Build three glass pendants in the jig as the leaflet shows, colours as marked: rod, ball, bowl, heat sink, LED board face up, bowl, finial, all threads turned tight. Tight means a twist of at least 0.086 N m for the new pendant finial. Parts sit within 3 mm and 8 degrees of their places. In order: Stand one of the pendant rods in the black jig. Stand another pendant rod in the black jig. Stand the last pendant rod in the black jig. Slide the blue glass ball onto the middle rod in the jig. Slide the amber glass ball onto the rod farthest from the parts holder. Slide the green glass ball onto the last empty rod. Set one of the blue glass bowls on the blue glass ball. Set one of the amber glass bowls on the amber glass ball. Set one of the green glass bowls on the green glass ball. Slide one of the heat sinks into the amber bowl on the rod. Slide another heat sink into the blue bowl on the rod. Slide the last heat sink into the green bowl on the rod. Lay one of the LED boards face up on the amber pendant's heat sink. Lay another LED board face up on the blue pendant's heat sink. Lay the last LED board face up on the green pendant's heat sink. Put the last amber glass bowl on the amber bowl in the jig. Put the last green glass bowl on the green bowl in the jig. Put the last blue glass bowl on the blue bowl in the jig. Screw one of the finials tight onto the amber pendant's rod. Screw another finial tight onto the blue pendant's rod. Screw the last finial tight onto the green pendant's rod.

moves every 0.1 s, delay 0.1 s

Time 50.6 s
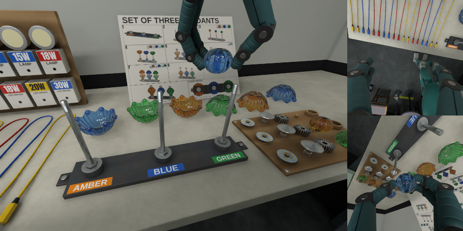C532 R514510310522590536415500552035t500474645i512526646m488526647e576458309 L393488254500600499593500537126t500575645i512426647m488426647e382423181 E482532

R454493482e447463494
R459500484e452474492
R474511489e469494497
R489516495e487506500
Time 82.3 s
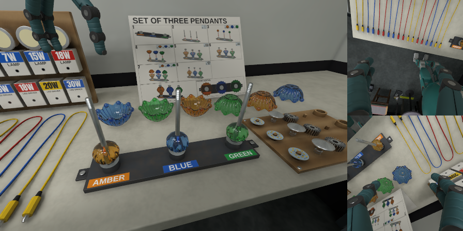C532 R451509329500600500407500536107t500437646i512562647m488561647e520452299 L393488254500600499593500537126t500575645i512426647m488426647e382423181 E482532

R513526514501534500500
R512529514501533500500
R510534512500528500500e504515503
R508539509500522500500e501517502
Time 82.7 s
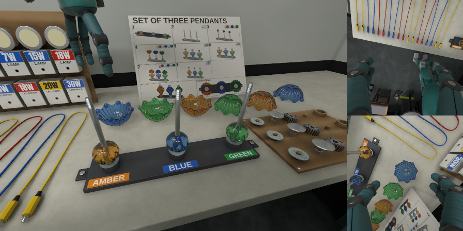C532 R456520335500600500434500575107t500437646i512562647m488561647e523458302 L393488254500600499593500537126t500575645i512426647m488426647e382423181 E482532

R505540505500513500500
R502540502500506500500
R500532501
R500523500
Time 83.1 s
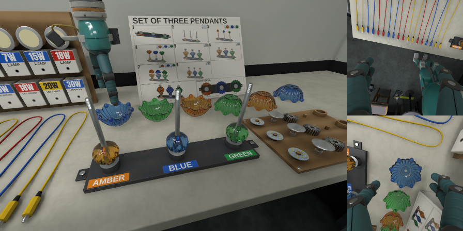C532 R459537338500600500452500588107t500437646i512562647m488561647e523467302 L393488254500600499593500537126t500575645i512426647m488426647e382423181 E482532

R500512499
hold
R500500501
hold
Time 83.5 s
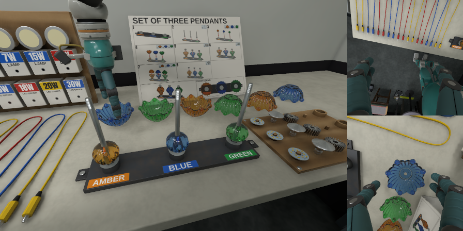C532 R459543338500600500452500588107t500437646i512562647m488561647e522471301 L393488254500600499593500537126t500575645i512426647m488426647e382423181 E482532

R500500500
R500500500
R500506500
R500512500
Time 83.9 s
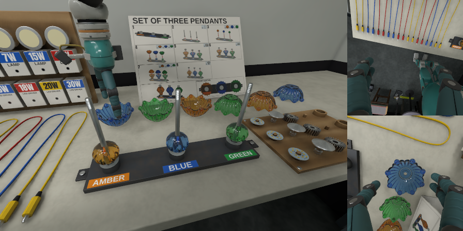C532 R459543338500600500452500588107t500437646i512562647m488561647e523471301 L393488254500600499593500537126t500575645i512426647m488426647e382423181 E482532

R500517500
R500518500
R500517500
R500513500
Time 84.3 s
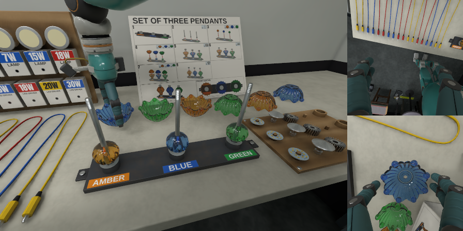C532 R459550338500600500452500588107t500437646i512562647m488561647e521475300 L393488254500600499593500537126t500575645i512426647m488426647e382423181 E482532

R500508500
hold
R500500500
hold
Rt500505500i500496500m500496500
Rt500513500i500489500m500489500
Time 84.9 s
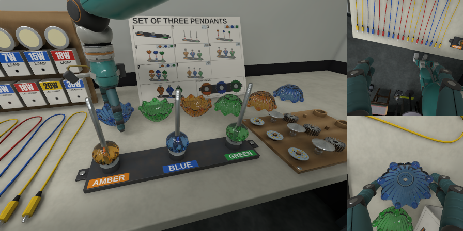C532 R459553338500600500452500588107t500438646i512562647m488561647e520477299 L393488254500600499593500537126t500575645i512426647m488426647e382423181 E482532

R501500500i500489500m500489500
Ri500489500m500489500
Rt500504500i500489500m500488500
Rt500503500i500488500m500488500
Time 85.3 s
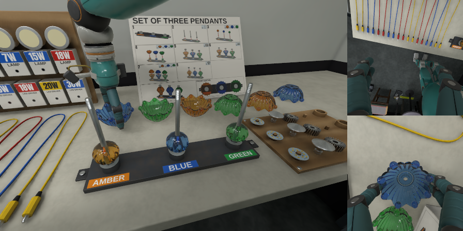C532 R459553338500600500452500588082t500450646i512550647m488549647e521477300 L393488254500600499593500537126t500575645i512426647m488426647e382423181 E482532

Rt500497500i500501500m500501500
Rt500501501i500499500m500499500
Rt500508501i500497500m500496500
Rt500513501i500492500m500492500
Rt500511500m500492500
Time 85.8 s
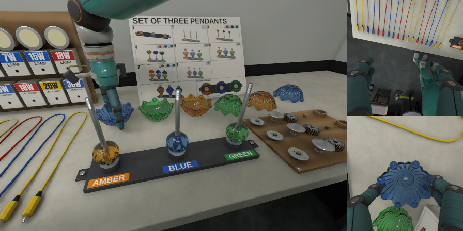C532 R459553338500600500452500588081t500448646i512546647m488546647e521477300 L393488254500600499593500537126t500575645i512426647m488426647e382423181 E482532

Rt500514499i500487499m500487499
hold
Rm500487499
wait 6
R500498500
R500490500
R500479500
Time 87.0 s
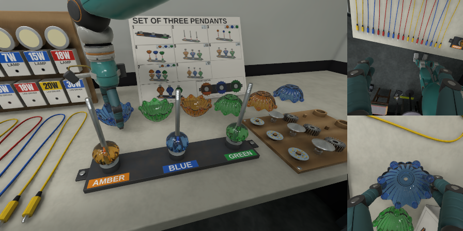C532 R459553338500600500452500588077t500451646i512545646m488545646e521477300 L393488254500600499593500537126t500575645i512426647m488426647e382423181 E482532

R504466497500498500500e512474510
R509456493500495500500
R517454488500490500500
R523457482499485500500
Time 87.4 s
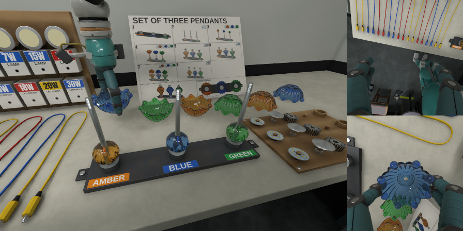C532 R461540336500600501449499586077t500451646i512545646m488545646e527467304 L393488254500600499593500537126t500575645i512426647m488426647e382423181 E482532

R530464476499482499500
R535471472499479499500e544474509
R538477471499477500500e545477506
R539480470499476500500
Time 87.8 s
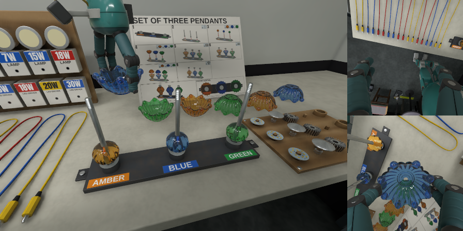C532 R473524327500600501429500570077t500451646i512545646m488545646e544455309 L393488254500600499593500537126t500575645i512426647m488426647e382423181 E482532

R539481469499476500500
R539481469499476499500
R537481470499476499500
R534484472499478500500
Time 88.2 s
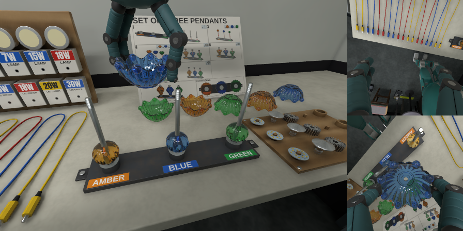C532 R489515314500600501409499541077t500451646i512545646m488545646e563448309 L393488254500600499593500537126t500575645i512426647m488426647e382423181 E482532

R525492480499484500500
R515499488499491499500e513496497
R506502495499496499500
hold
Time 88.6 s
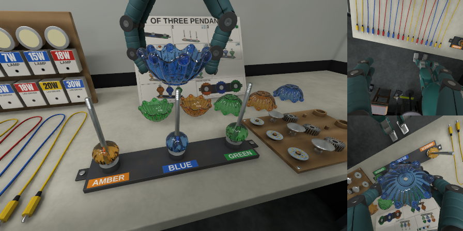C532 R501511305500600501402500518077t500451646i512545646m488545646e574445307 L393488254500600499593500537126t500575645i512426647m488426647e382423181 E482532

R500500500
hold
R500500500500499500500
R500503500500497500500
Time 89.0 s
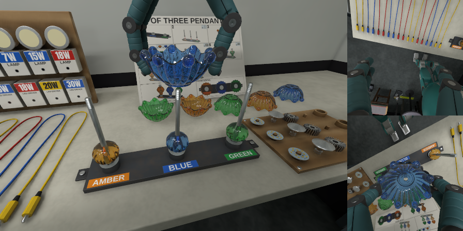C532 R501512304500600500401500517077t500451646i512545646m488545646e575445307 L393488254500600499593500537126t500575645i512426647m488426647e382423181 E482532

R500506500500495500500
R500506500500496500500
R500504501
R500505500
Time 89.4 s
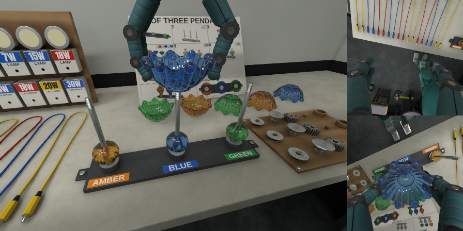C532 R501514304500600500401500511077t500451646i512545646m488545646e575446307 L393488254500600499593500537126t500575645i512426647m488426647e382423181 E482532

R500507500
R500512500
R500517500
R501527500
